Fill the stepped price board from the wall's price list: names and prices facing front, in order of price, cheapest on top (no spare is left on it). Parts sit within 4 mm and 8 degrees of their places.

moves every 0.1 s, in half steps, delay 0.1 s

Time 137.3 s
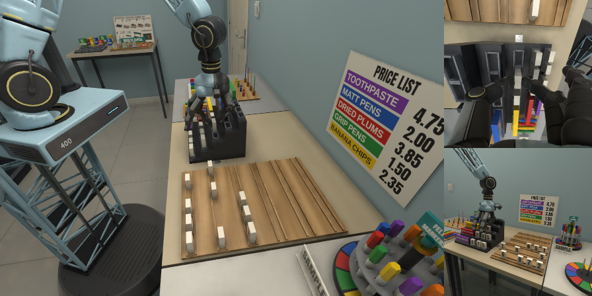C537 R489598419498600501401498486009t500482675i530596676m500514678r470594676e412445440

hold
R498502499499500502500t500506498i500499500m500489496
Rt500502500m500496499
Rt500499500i500501500m500501500
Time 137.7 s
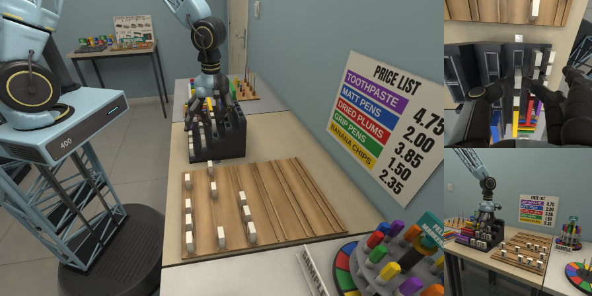C537 R488598419498600501401498486009t500483675i530596676m500515678r470594676e412445440

R498502499i500501500
R498502499t500499500m500501500
Rt500498500
R498498499t500496500i500502499m500503500r500502499
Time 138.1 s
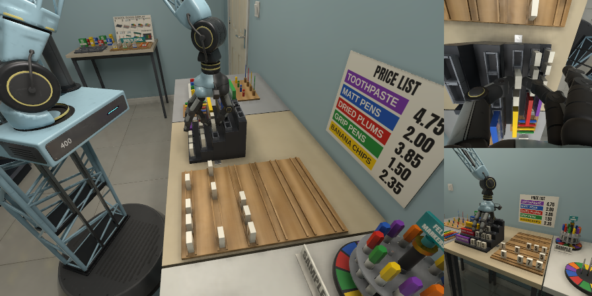C537 R488598419498600500401498486012t500482675i530596676m500517678r470594676e412445440

R498494499t500494500m500505499
R500484500t500494500
R501474496t500495500m500502500
R502468474t500498500i500502499r500502499
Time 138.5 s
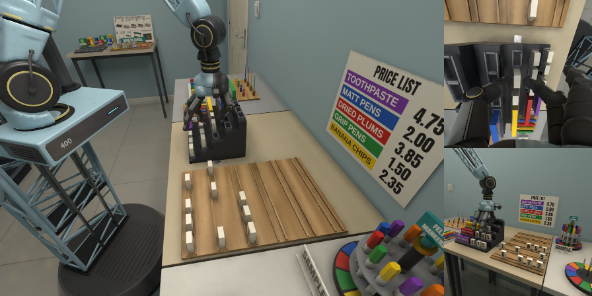C537 R488597419498600500401498486020t500477675i530598675m500520677r470596675e411444440

R508468448501500498500t500501500i500514492r500515492
R514480420i500516490m500501500r500520489
R518494402500500497500t500501500i500516490r500517490
R523508396t500500501i500514490r500513491
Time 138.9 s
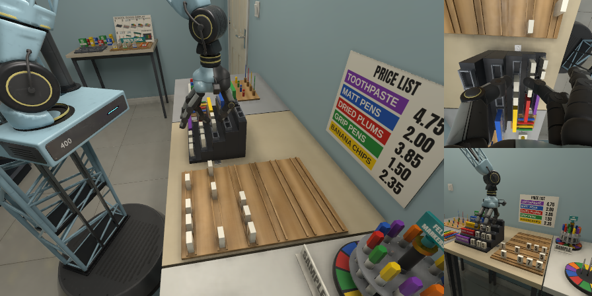C537 R490591409499600501401499486022t500476675i530608669m500521678r470608669e410442434

R526514396500500497500i500511492r500510492
R529522398i500508494r500508493
R529526398500500497500r500505496
R532530401r500503498
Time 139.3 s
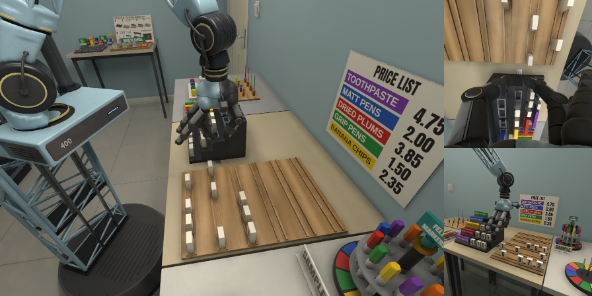C537 R495593386500600501401500485023t500476676i530623658m500522678r470622659e421444426

R533532402498500496500i500502498
R535532403
R534532405498500496500
R534532405
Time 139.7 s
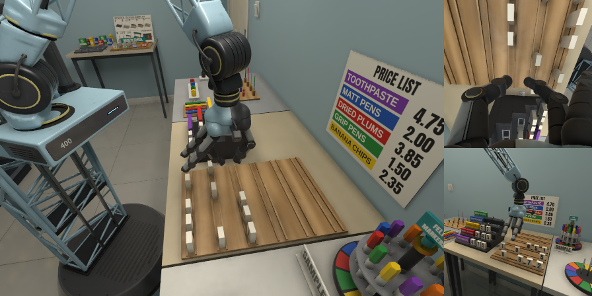C537 R502600365502600501401502485023t500476676i530623659m500522678r470624657e435451416

R534532405501500496500
R530528412501500496500
R526524424
R518516448
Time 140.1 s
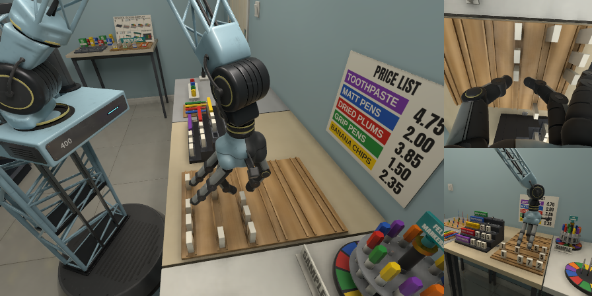C537 R509607344503600501401504485023t500476676i530623659m500522678r470624658e447459404

R511510470
R504504485
hold
R500500500498500499500
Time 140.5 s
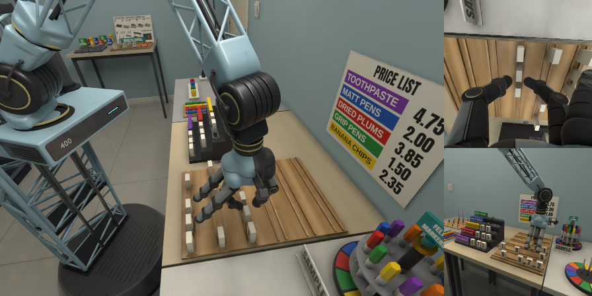C537 R512610336504600501401504485023t500476676i530623659m500522678r470624658e451463399

hold
hold
hold
hold
R500510500501500498500
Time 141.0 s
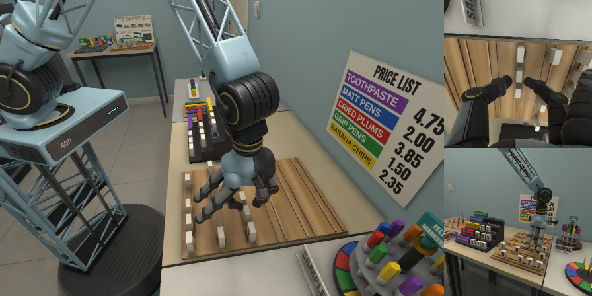C537 R512610336504600500401504485023t500476676i530623659m500522678r470624658e451463399

R500522500
R498530499
R499528502
R499520502
